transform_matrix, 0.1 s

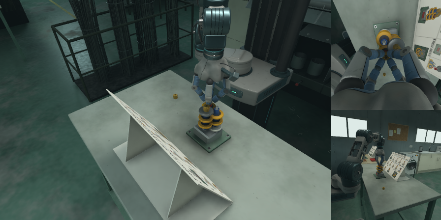R 432 179 1025, 0 0 -100, 62 -79 0, 16, tips 0 -18 157, 18 0 157, 0 17 157, -17 0 158. Base. Camera 894 598 1503, -41 -64 -65, -80 59 -6
matrix: 0.788 0.615 0.002 0.432 0.615 -0.788 -0.001 0.179 0.001 0.002 -1.000 1.025; gripper: 0.016; thumb: 0.000 -0.018 0.157; index: 0.018 0.000 0.157; middle: 0.000 0.017 0.157; ring: -0.017 0.000 0.158
base: 0.000 0.000 0.000

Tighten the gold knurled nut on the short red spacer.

matrix: 0.986 0.165 0.001 0.432 0.165 -0.986 -0.001 0.177 0.001 0.002 -1.000 1.025; gripper: 0.001; thumb: 0.000 -0.015 0.156; index: 0.013 0.000 0.155; middle: 0.000 0.012 0.155; ring: -0.011 0.000 0.155
